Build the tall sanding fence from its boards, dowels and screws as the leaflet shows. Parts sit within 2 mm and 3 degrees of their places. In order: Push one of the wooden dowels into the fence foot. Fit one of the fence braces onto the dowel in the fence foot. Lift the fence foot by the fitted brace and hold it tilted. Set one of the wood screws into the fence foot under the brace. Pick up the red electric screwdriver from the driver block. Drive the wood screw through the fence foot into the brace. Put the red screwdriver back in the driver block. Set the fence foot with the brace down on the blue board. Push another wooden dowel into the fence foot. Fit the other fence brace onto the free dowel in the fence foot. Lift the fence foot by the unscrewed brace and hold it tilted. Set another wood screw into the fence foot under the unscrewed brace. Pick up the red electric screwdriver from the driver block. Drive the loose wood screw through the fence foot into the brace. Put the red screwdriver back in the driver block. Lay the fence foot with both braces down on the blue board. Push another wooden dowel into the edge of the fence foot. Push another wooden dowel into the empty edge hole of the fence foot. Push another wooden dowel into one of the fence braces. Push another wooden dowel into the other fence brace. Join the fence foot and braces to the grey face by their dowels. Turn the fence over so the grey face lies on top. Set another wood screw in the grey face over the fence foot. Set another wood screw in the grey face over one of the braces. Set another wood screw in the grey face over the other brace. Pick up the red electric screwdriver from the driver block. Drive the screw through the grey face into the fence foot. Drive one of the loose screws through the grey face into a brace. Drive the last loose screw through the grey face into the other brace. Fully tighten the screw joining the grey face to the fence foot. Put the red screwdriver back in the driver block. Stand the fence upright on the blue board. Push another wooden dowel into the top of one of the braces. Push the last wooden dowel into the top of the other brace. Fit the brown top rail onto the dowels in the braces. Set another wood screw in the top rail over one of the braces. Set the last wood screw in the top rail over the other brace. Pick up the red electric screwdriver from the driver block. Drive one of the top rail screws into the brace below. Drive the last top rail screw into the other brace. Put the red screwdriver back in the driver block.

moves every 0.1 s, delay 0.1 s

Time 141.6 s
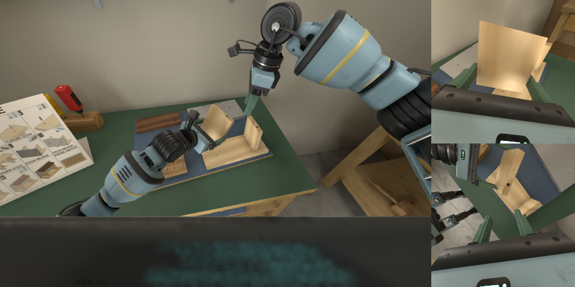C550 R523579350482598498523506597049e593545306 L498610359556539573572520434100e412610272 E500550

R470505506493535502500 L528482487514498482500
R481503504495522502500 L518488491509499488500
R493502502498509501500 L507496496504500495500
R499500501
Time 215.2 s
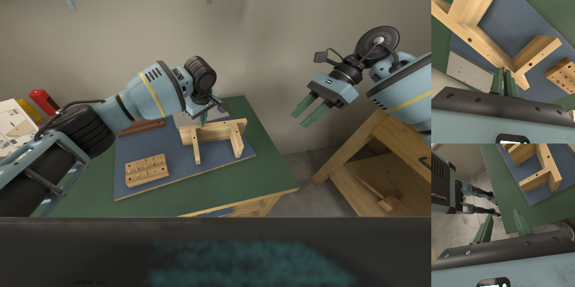C550 R560580337445580476489522597045e621562285 L485608367497598518427510433006e429562309 E500550

hold
hold
hold
L499503501500500500510
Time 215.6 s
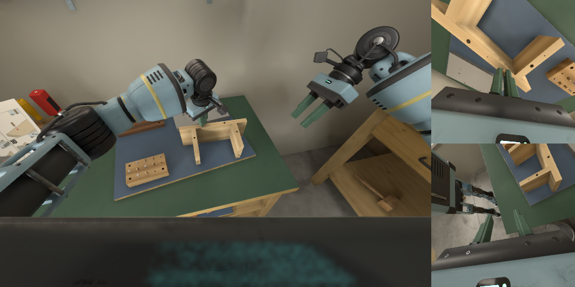C550 R560580338445580476489522597045e621562286 L486610367497598518426510434006e429562309 E500550

hold
hold
hold
L500498500
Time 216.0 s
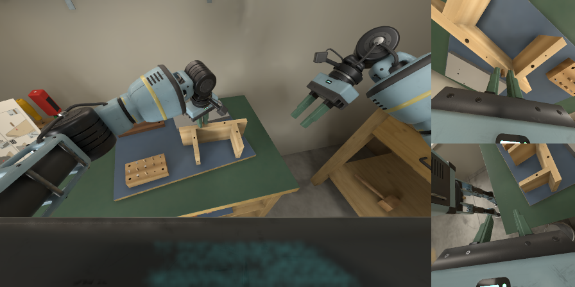C550 R560580337445580476489522597045e621562285 L485610367497598518426510433016e428563309 E500550

L500495499
L500491499
L500488498
L501489498
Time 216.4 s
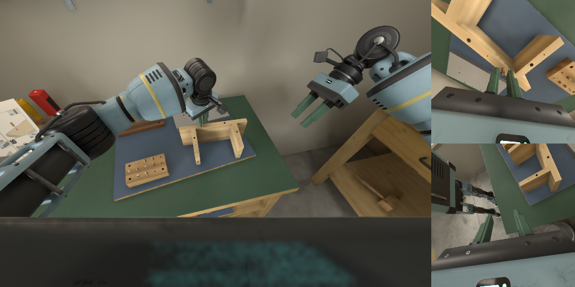C550 R560580337445580476489522597045e621562285 L485608367497598518426510434016e428562309 E500550

L501494499
hold
L500500500
L500500500500500500484
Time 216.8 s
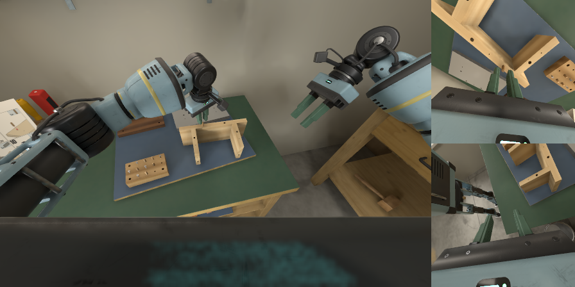C550 R560580337445580476489522597045e621562285 L486605366497598518426510434016e428560309 E500550

hold
hold
hold
L500503501
